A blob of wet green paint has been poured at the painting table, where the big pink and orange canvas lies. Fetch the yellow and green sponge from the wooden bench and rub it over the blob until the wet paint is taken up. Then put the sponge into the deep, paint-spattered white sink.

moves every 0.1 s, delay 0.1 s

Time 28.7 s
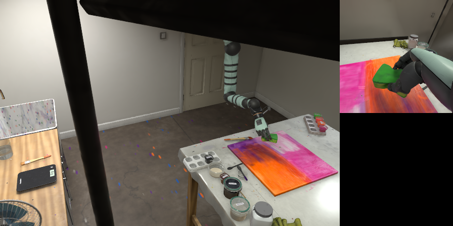C531 R662759602549585482475493403036t515515625i522565626m505567627r489541563l473538557e617743714

Rt500508499
Rl500500501
hold
hold
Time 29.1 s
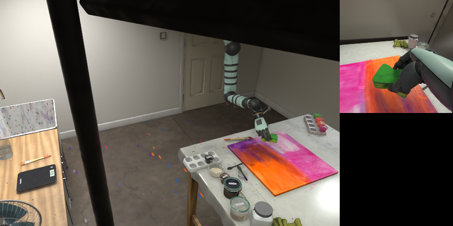C531 R662759602549585482475493403037t514514625i522566626m505567627r489541564l473538558e617743714

Rt501511499i500495499m500495498
Rt501513499i500494499m500494498r500500498l500500498
Rt501514499r500500497
Rl500500498
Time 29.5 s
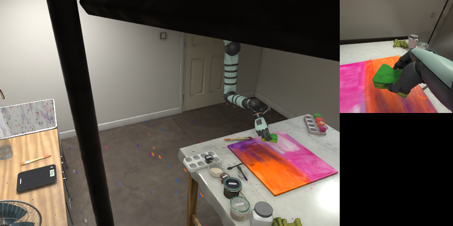C531 R662759602549585482475493403036t514515625i522565626m505567626r489541564l473538558e617743714

Rt501510499r500500498l500500498
Rt501509499i500495498m500495498
Rt501508499i500496498r500500501l500501500
Rt501508499i500496499l500500501
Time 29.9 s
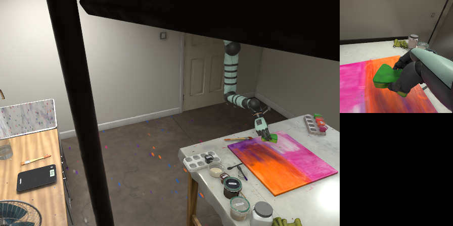C531 R662759602549585482475493403034t514517625i522565626m505567626r489541561l473538555e617743714

Rt501508499m500496499r500500502l500500502
Rt501508499
Ri500496499r500500501
Rr500500501l500500501
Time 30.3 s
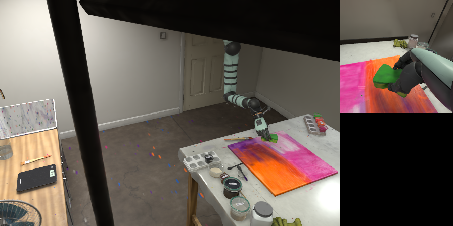C531 R662759602549585482475493403036t514515625i522566626m505567627r489541563l473538557e617743714

hold
hold
Rt501511499i500494499m500495498
Rt501512499m500494498r500500499l500500499
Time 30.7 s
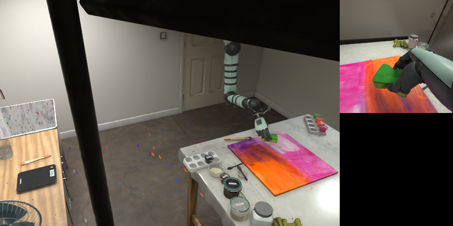C531 R662759602549585482475493403037t515515625i522566626m505567627r489541564l473538558e617743714

Rr500500498l500500498
hold
Rt501510499m500495498
Rt500509499i500496498
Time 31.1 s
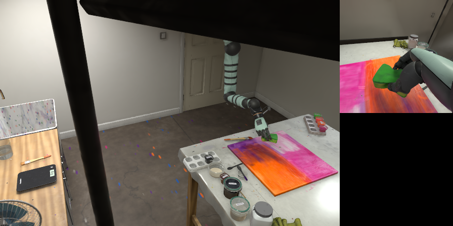C531 R662759602549585482475493403035t515516625i522565626m505566626r489541562l473538556e617743714

Rt500508499i500496499m500496499r500500501l500500501
hold
hold
Rr500500501l500500501
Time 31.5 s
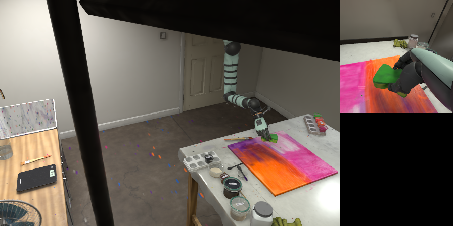C531 R662759602549585482475493403036t514515625i522566626m505567627r489541563l473538557e617743714

hold
hold
Rr500500501
Rt501508499
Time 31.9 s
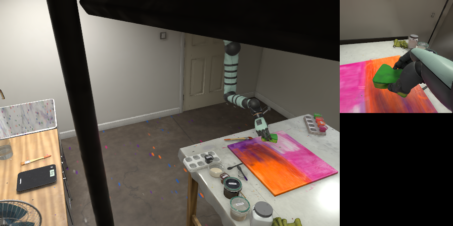C531 R662759602549585482475493403036t514515625i522566626m505567627r489541564l473538557e617743714

Ri500496499l500499501
Rt501509499
Rt501512499i500494499m500494498r500500499l500500499
Rt501514498i499493498r500500498
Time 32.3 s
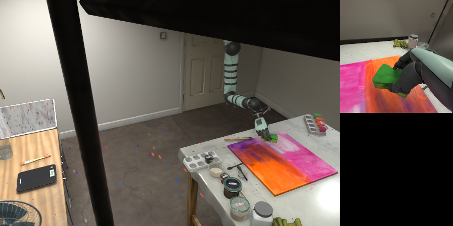C531 R662759602549585482475493403037t514514625i522566626m505567627r489541564l473537558e617743714

Rm500493497r500500497l500500498
Rt501513499m500494498r500500497l500500498
Rt501510499i500496499r500501498
Rm500495498l500501499
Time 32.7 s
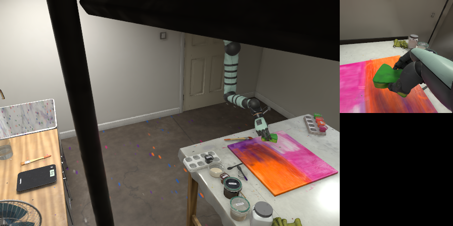C531 R662759602549585482475493403033t514517625i522564626m505566626r489541561l473538556e617743714

Rt501509499
Rt501508499m500496498r500499501l500500501
Ri500496499m500496499r500499502
hold
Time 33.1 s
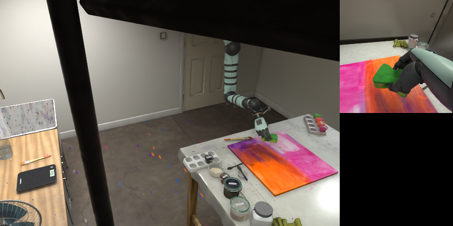C531 R662759602549585482475493403034t514516625i522565626m505566626r488541561l473538555e617743714

Rr500500502l500500501
Rt501510499r500500501
hold
hold
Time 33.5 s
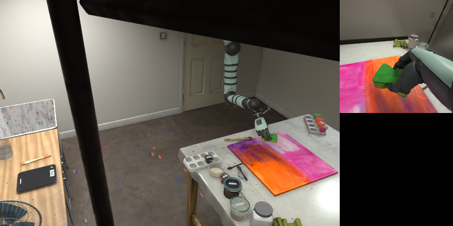C531 R662759602549585482475493403035t514516625i522565626m505567627r489541563l473538557e617743714

R509506501500501500500
R518512502500502500500
R526518503500504501500t501509499
R531522503500505502500
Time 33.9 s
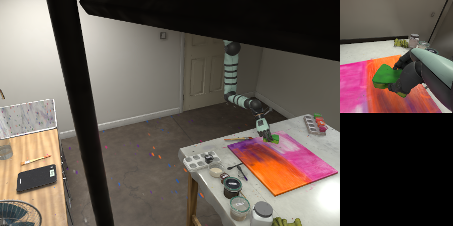C531 R666761603549585481474493404035t514516625i522565626m505567627r489541563l473538557e618743714

R536526505500505502500
R537528505500506501500
R537529505500506501500t501510499
R536530503500505502500r500500499
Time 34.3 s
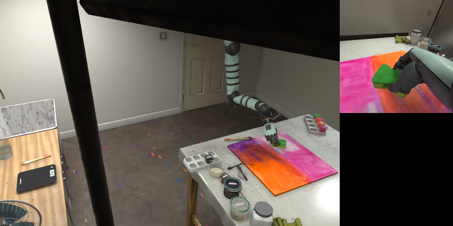C531 R681773605546586477466493406036t515515625i522565626m505567627r489541563l473538557e624742712

R528536503501504501500t501511499m500494498l500500499
R519540502t501510499
R508536502m500495498
R503525501
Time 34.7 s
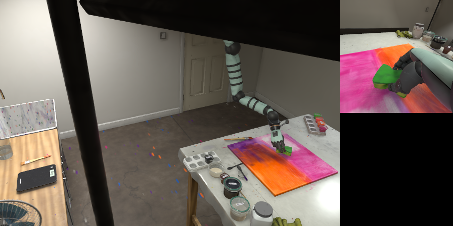C531 R693789606543587476461493408035t515516625i522565626m505567627r489541562l473538556e632740708

R500516500t501509499
R501509499l500500501
R506504500
R511502501t501512499i500495499m500495499
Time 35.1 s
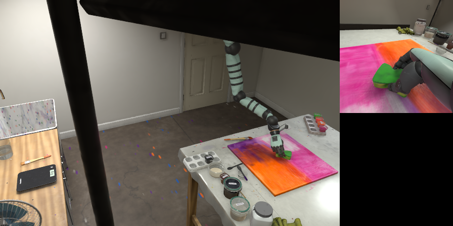C531 R694797606543587475461493408035t515515625i522565626m505566626r489541562l473538556e633739707

R509501505t501514498i499494498m500494498r500501499l500500498
R502501509i499493498r500501498
R492502509t501512499i499494499r500500497l500500498
R487501507t500510499r500500498l500501498
